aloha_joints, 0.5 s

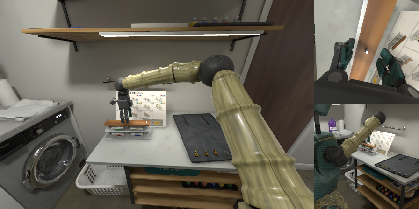R joints 125 13 59 85 -53 -75 -21, 778 78 151, 1 0 -100, 98 -20 1, 65. Torso joints 458. Base. Camera 140 -17 539, 89 -16 -42, -18 -98 0
[2.182, 0.219, 1.035, 1.482, -0.924, -1.304, -0.358, 0.58, 0.458, 0.000, 0.000, 0.000]

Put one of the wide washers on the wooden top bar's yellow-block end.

[2.195, 0.217, 1.039, 1.470, -0.910, -1.321, -0.366, 0.58, 0.458, 0.000, 0.000, 0.000]
